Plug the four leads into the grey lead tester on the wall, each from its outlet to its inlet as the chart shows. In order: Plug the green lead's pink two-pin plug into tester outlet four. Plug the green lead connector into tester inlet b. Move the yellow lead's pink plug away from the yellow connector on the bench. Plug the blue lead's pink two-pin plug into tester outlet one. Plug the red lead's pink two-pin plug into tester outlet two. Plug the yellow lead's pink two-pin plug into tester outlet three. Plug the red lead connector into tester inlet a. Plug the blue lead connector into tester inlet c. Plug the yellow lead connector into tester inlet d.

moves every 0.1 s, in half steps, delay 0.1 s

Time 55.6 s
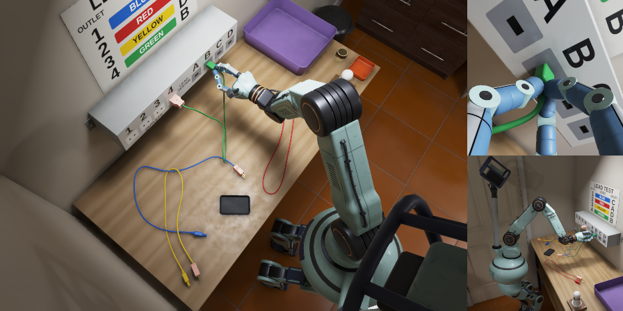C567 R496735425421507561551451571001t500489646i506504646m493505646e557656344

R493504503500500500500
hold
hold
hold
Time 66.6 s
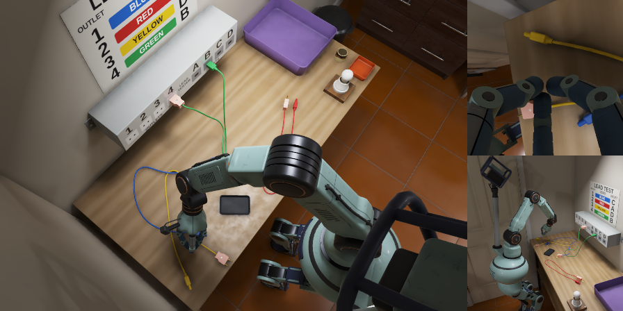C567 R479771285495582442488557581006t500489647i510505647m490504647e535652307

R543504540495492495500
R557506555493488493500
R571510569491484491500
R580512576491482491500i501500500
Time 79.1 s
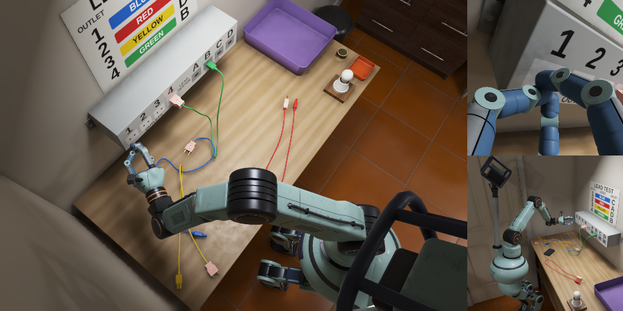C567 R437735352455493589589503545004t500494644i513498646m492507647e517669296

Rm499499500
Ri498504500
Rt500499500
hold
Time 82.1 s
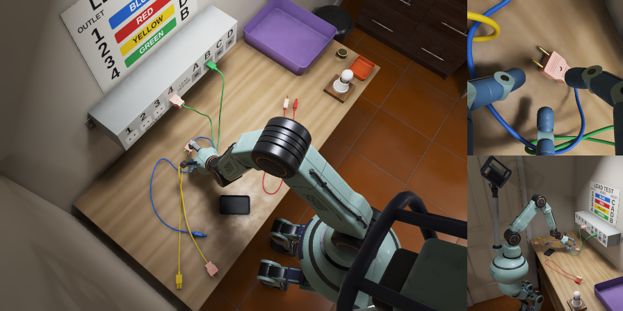C567 R477787370456572553543465583043t500471647i526515646m475515647e531660320

R478526501t500503500i497499500m502498500
R473530502t500509497i489494496m511493495
R471522508t500498501i502501501m499500501
R468514514t500498501m497502501
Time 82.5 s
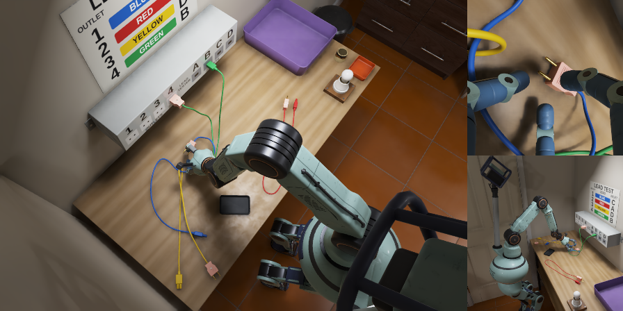C567 R472793370456572553544465583027t500477645i519511644m482510644e526666322

R466506513
R464502513
R465500515
R467500519
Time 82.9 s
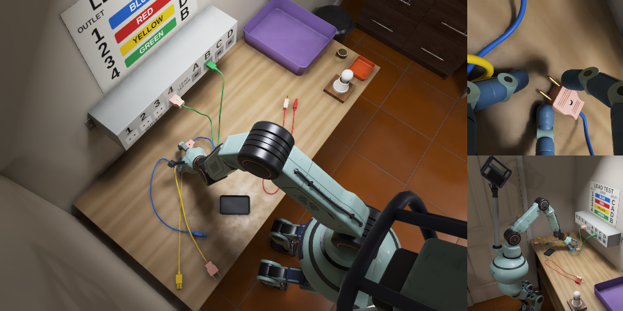C567 R465794373456572554543465583036t500474646i523513646m477513646e524669322

R471500522
R476500525
R482498526
R491496523
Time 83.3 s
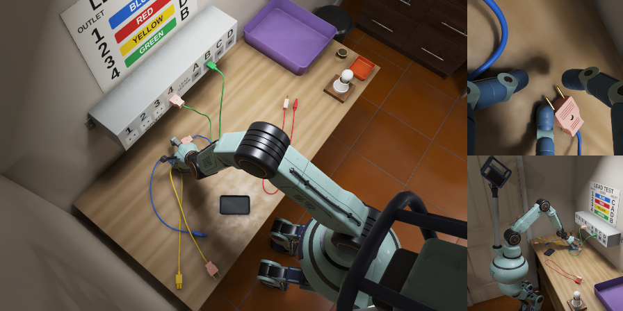C567 R459794378456572554543465583037t500474646i523513646m477513646e523672324

R505486507
R517472492
R530468486502494502500
R540474490503488505500
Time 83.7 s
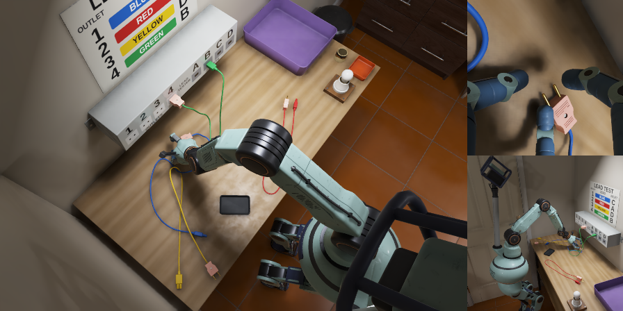C567 R462789379454571553542465584037t500474646i523513646m477513646e526667324

R548484501505480507500
R555492508509472509500
R557498510508466511500
R553498508508466511500
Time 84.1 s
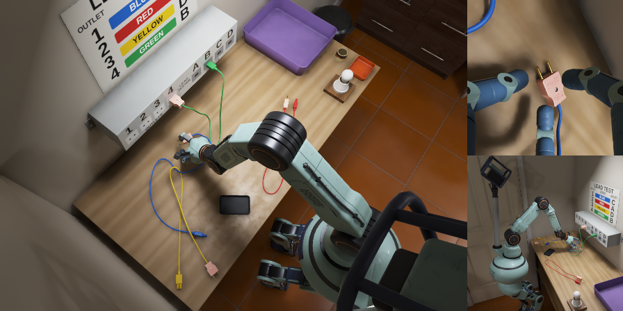C567 R471786379442566548530463588037t500474646i523513646m477513646e533664329

R546498505507472509500
R538498505505476507500
R528500504503482505500
R518500503504488503500
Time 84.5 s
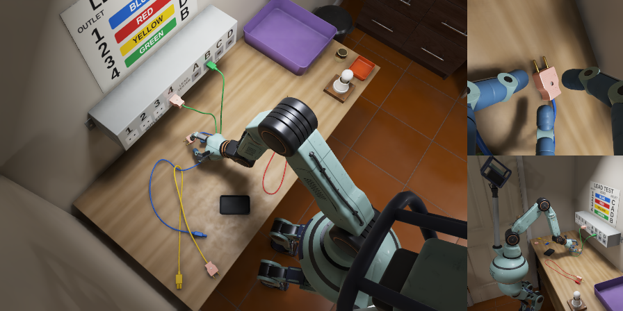C567 R481786380429560537514460591037t500474646i523513646m477513646e538664337

R510500501
hold
hold
hold
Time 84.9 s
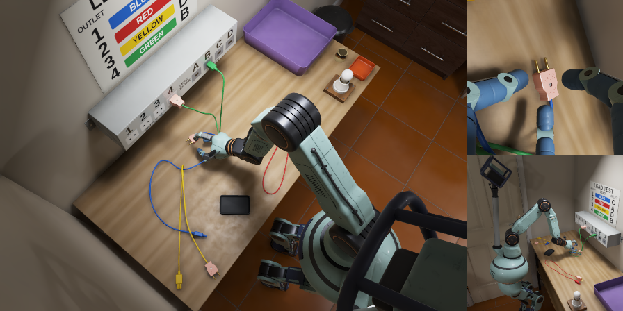C567 R482786380428559536512460591037t500474646i523513646m477513646e539664338

R501496506500490502500t500492500i506504500m493504500
R504490513499480504500
R507484519499472504500
R507482521501466504500t500498500
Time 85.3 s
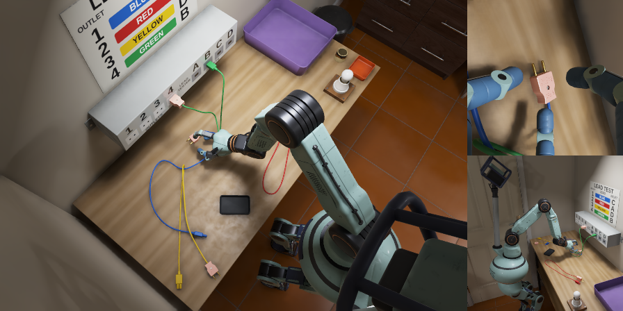C567 R482783382422558526501460592050t500466647i528516646m471517646e542664342

R507484523501462504500m499500500
R506488525499462504500
R504500529499462504500
R502512531501464504500
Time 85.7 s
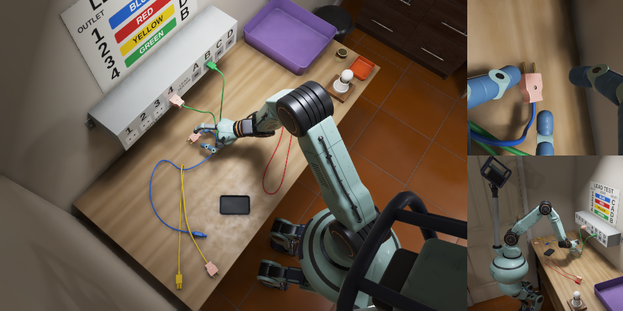C567 R483782388416555501474459587052t500466647i529517646m470517646e548668350

R500516530501468504500
R499514524500474502500
R500510516500480502500
R498508512502486502500
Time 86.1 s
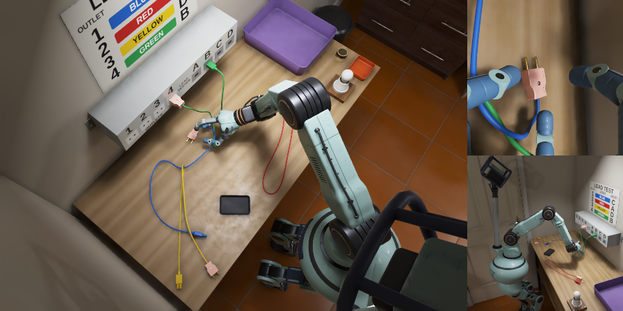C567 R483784392416553487460458582052t500466647i529517646m470517646e550676358

hold
hold
hold
Rm500501501
R494500501500502498500
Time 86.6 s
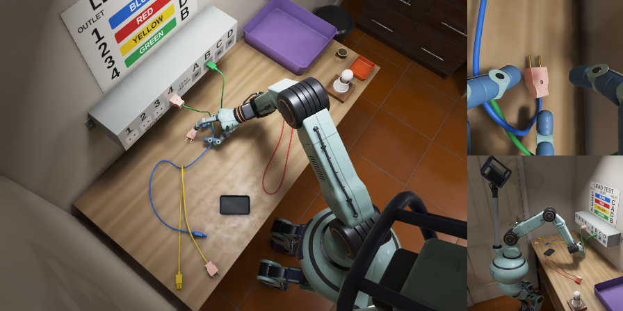C567 R483785392417553485458457580052t500466647i529517646m470517646e550677359

R482502501499506496500
R468502499499510494500
R458504500501514492500
R451504501501516492500
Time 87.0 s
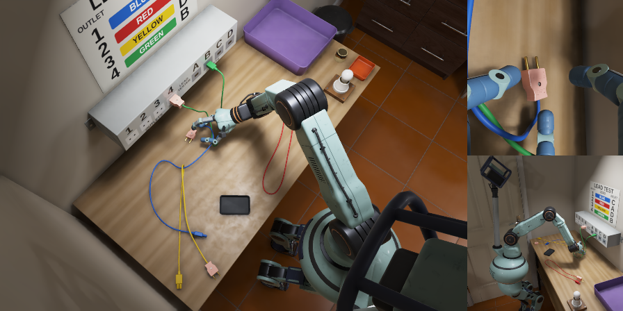C567 R477786393418557490462459583052t500466647i529517646m471518647e546676356

R449504501501518492500m500499499
R449506501501518490500
R453510501501518490500
R462518501499516492500i500500501
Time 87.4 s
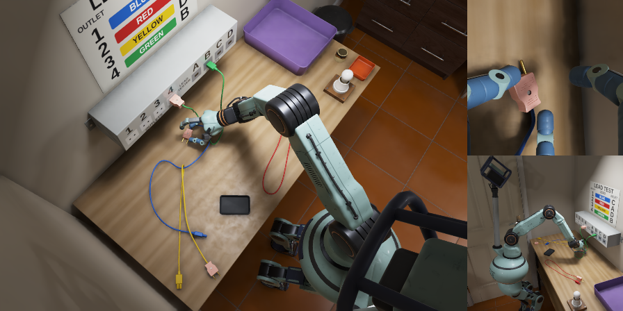C567 R467787393421562500469461587051t500466647i529517646m471517646e540676350

R474524498499512494500
R484524500501508494500
R490518501
R494512499500502498500
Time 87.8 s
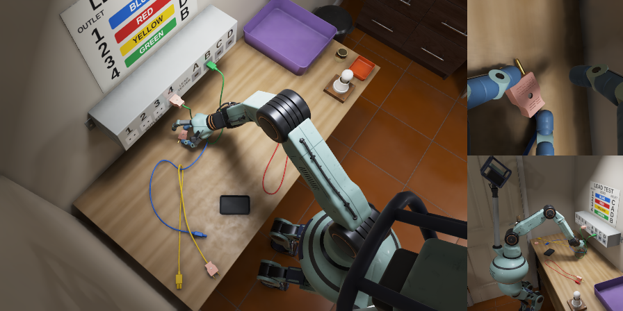C567 R462791393424565506475462589051t500467646i529517647m471517646e537678349

Rm500500501
hold
R500506500t500497501
Rt500496501m499500500
R502500498t500497501m500499500
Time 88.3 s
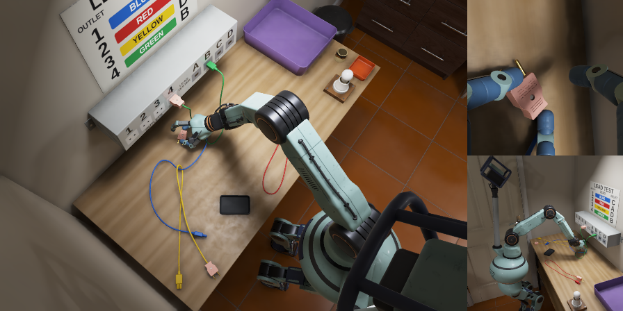C567 R462792393425566507475463589050t500468646i529517647m471518647e536678349

R505488497
R510478485t500497501m500498500
R516470470t500500501
R523466453t500501500
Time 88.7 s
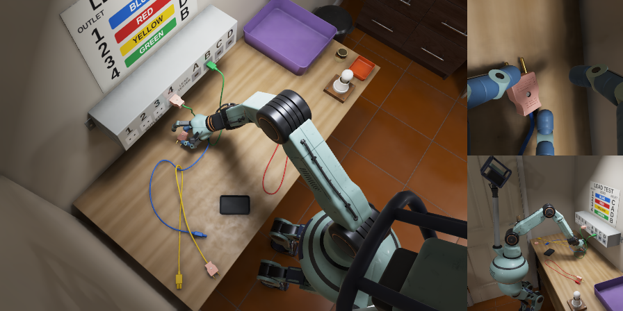C567 R464788390425566507475462589052t500465647i529517647m471516647e538673346

R531462436502504502500m501500500
R522454445509512505500m500501500
R498442473517524507500
R478438499519534509500
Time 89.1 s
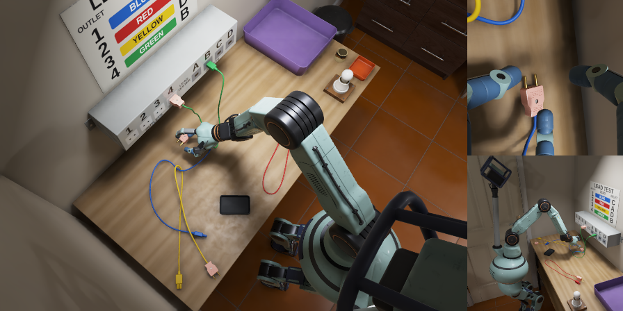C567 R467775381424561522489454588051t500467647i529517647m471517647e540661336

R467442507517540510500
R463458507512542512500
R459476502508544511500
R460494500505546511500
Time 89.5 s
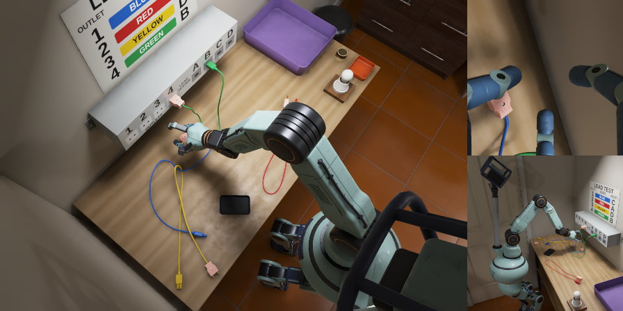C567 R460768382429553547516447583051t500467647i529517647m471517647e537658326

R462510499503548510500
R466520495501552508500
R473526492499554506500
R483530490499556508500
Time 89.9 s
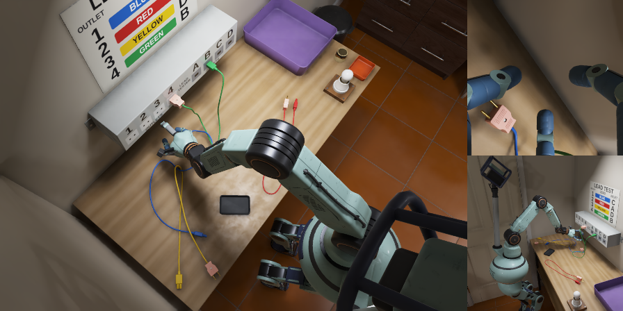C567 R453771382449549570548448571051t500467647i529517647m471517647e526665319

R492532489497558508500
R501530490495556505500
R511526494495556505500
R518524499493558505500
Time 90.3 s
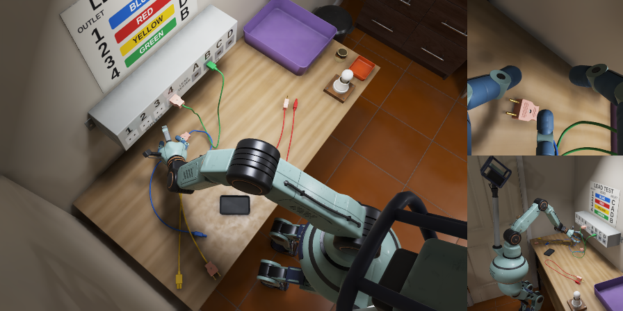C567 R455778380484550585578453542051t500467647i529517647m471517647e517675313

R522522501493558505500
R527518506493556505500
R529516508491554505500
R527512508491548505500
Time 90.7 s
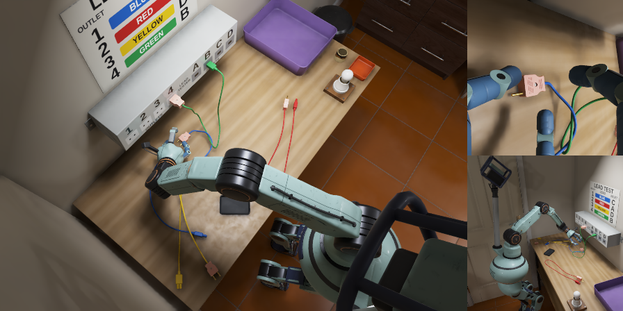C567 R461781381513554583589458514051t500467647i529517647m471517647e511685313

R525510508493542503500
R520508505494532501500
R512504504496522501500
R508502503498512502500
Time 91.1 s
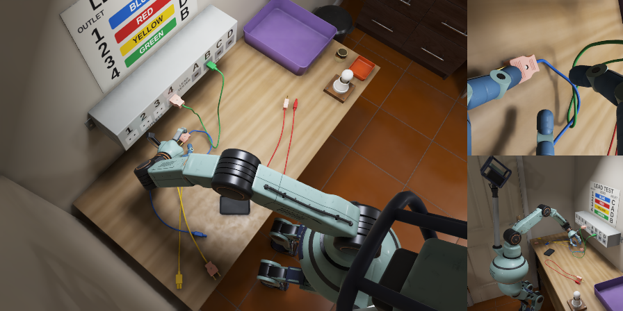C567 R466783382533558574591459492051t500467647i529517647m471517647e510690316

hold
hold
hold
R497508508502502498500t500501500i499499500m501499500
R496516516505504497500
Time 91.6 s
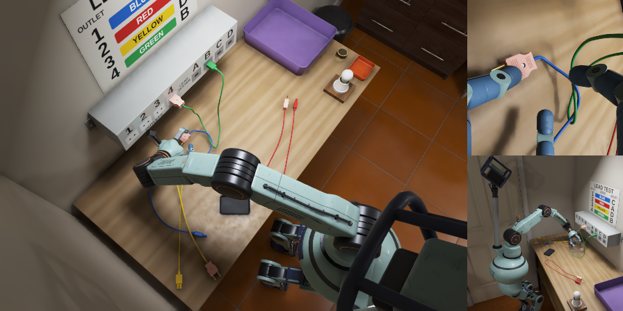C567 R466784383534558574591459491051t500467647i529517647m471517647e509692316

R497526524507504497500
R496530530508504497500
R500530530507504497500
R502526527504504499500
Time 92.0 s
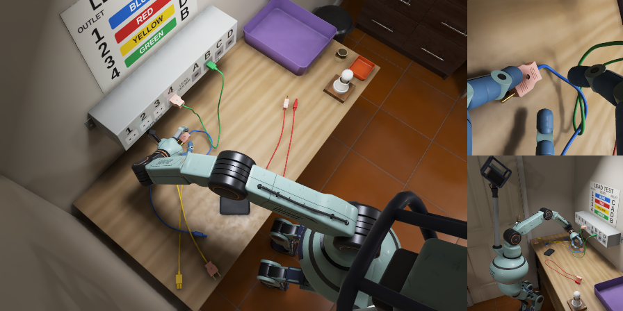C567 R465789388537554575590458486049t500468647i528516647m472516647e507702319

R507522523
R508518517
R506512511
R503506507
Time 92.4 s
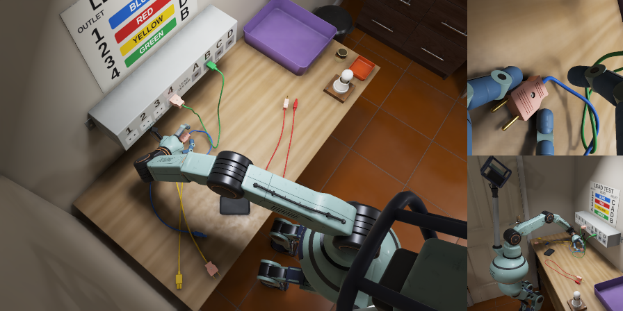C567 R467793392539553575589458484049t500468647i528516647m472516647e507706321

R501502504
hold
hold
R500502500t500506500i494497500m506497500
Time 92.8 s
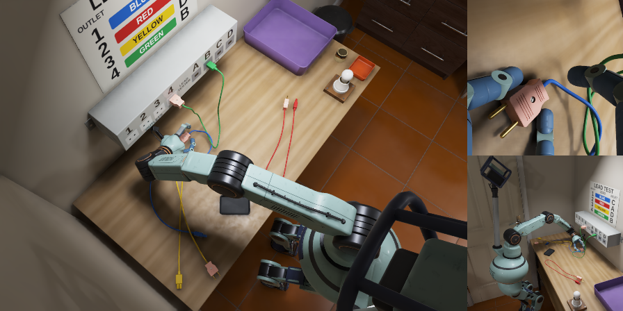C567 R467794393538553576589458484048t500468647i528516647m472516647e507706322

Rt500512500i489494500m511494500
R500502500t500512500i489494500m511494500
Rt500513500i489493500m511493500
Rt500502499i497498498m504497498
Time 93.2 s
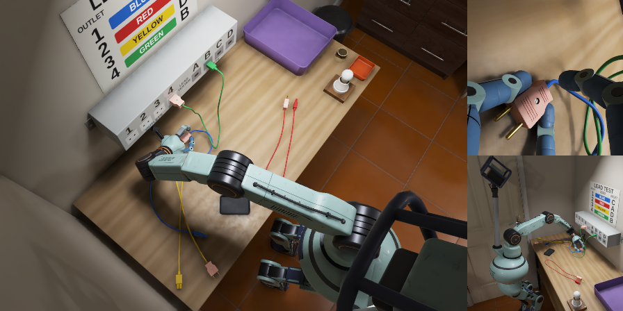C567 R467794393539553576589458484026t500479648i516509647m480514649e507707322

Rt500507495i492495494m511491492
Rt500512492i487493490m517486487
Rt500515492i487493492m516486489
Rt500516493i490495495m514485491
